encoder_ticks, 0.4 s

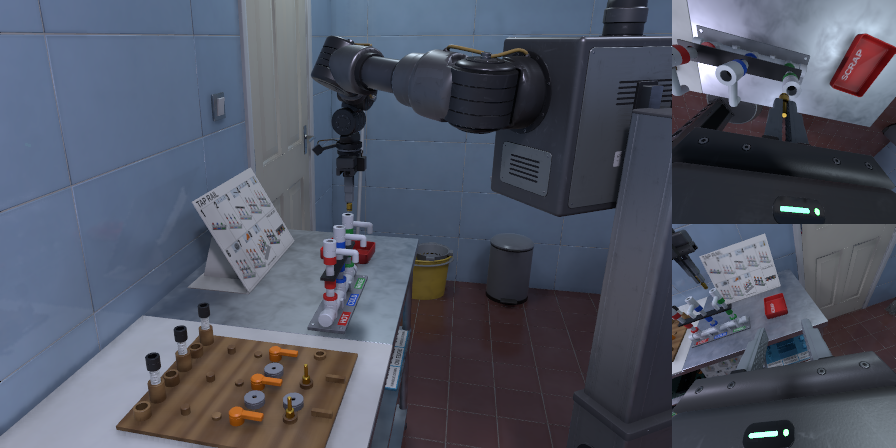R joints 80 54 -123 105 20 -7 -104, 605 -215 293, 66 67 -35, 71 -70 0, 48. L joints 97 18 -119 64 -68 18 13, 641 241 272, 0 -1 -100, 82 -57 0, 6. Torso joints 931. Camera -646 788 682, 88 -35 -33, -37 -93 -1
2962,2663,647,3246,2273,1965,863,48,3154,2250,691,2777,1274,2255,2199,6,931

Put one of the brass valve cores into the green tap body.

2962,2663,647,3246,2273,1966,863,48,3139,2221,675,2707,1281,2277,2168,0,931
